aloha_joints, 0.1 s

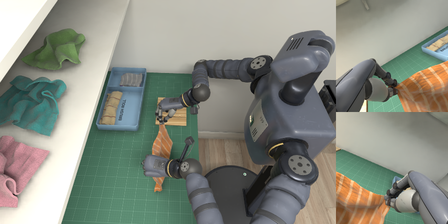R joints 53 37 -60 136 17 -97 82, 484 -85 994, 31 20 -93, 95 -12 29, 0, tips 15 41 125, 24 47 124, 7 51 126, -10 43 56, -22 42 51. L joints 87 59 -97 131 31 -55 88, 512 127 986, 25 -28 -93, -95 13 -29, 0, tips 13 -39 125, 24 -45 124, 7 -49 125, -10 -43 56, -22 -42 51. Torso joints 680. Base. Camera 425 547 1840, 3 -63 -78, -100 -5 0
[1.525, 1.024, -1.695, 2.287, 0.543, -0.965, 1.533, 0.00, 0.013, -0.039, 0.125, 0.024, -0.045, 0.124, 0.007, -0.049, 0.125, -0.010, -0.043, 0.056, -0.022, -0.042, 0.051, 0.919, 0.652, -1.053, 2.382, 0.301, -1.686, 1.434, 0.00, 0.015, 0.041, 0.125, 0.024, 0.047, 0.124, 0.007, 0.051, 0.126, -0.010, 0.043, 0.056, -0.022, 0.042, 0.051, 0.680, 0.000, 0.000, 0.000]

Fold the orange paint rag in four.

[1.496, 1.008, -1.698, 2.255, 0.506, -0.947, 1.540, 0.00, 0.017, -0.057, 0.119, 0.022, -0.041, 0.122, 0.006, -0.043, 0.122, -0.010, -0.043, 0.056, -0.021, -0.042, 0.051, 0.898, 0.664, -1.062, 2.355, 0.274, -1.638, 1.429, 0.00, 0.016, 0.058, 0.119, 0.022, 0.041, 0.122, 0.006, 0.042, 0.122, -0.011, 0.042, 0.056, -0.021, 0.041, 0.052, 0.680, 0.000, 0.000, 0.000]
